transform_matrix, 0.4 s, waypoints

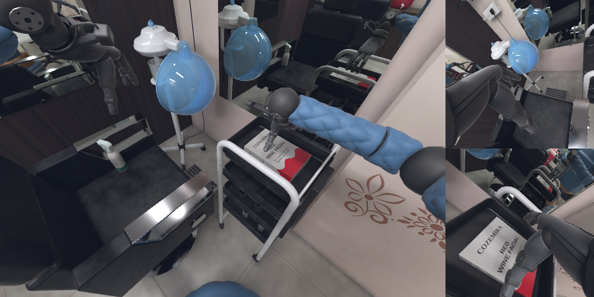R 609 -199 356, -4 4 -100, 74 -67 -6, 96, tips 17 -36 107, 32 130 106, 6 132 108, -21 131 104. L 553 228 573, 0 0 -100, -100 0 0, 96, tips 17 13 122, 29 -106 123, 6 -107 125, -18 -107 121. Camera 163 -1 816, 66 -1 -75, -2 -100 0
right matrix: 0.672 0.740 -0.043 0.609 0.741 -0.671 0.039 -0.199 0.000 -0.058 -0.998 0.356; gripper: 0.096; thumb: 0.017 -0.036 0.107; index: 0.032 0.130 0.106; middle: 0.006 0.132 0.108; ring: -0.021 0.131 0.104
left matrix: 0.001 -1.000 -0.002 0.553 -1.000 -0.001 0.000 0.228 0.000 0.002 -1.000 0.573; gripper: 0.096; thumb: 0.017 0.013 0.122; index: 0.029 -0.106 0.123; middle: 0.006 -0.107 0.125; ring: -0.018 -0.107 0.121

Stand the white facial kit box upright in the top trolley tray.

right matrix: 0.699 0.714 -0.042 0.609 0.715 -0.698 0.039 -0.199 -0.001 -0.057 -0.998 0.336; thumb: 0.017 -0.037 0.106; index: 0.032 0.129 0.107; middle: 0.006 0.131 0.107; ring: -0.020 0.131 0.104
